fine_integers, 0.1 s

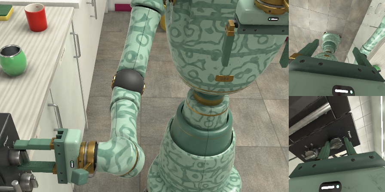R 577 -520 157, 0 -100 2, -23 2 97, 44. L 456 -47 325, 0 0 -100, 0 -100 0, 110. Camera 1005 -278 722, -74 1 -67, 0 100 2
57696,-52014,15699,15439,-1798,1881,4443,45596,-4653,32548,-31412,-29,12,11000

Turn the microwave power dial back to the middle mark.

57726,-52049,15657,15458,-1817,1901,138,45574,-4658,32546,-31413,-28,5,11000
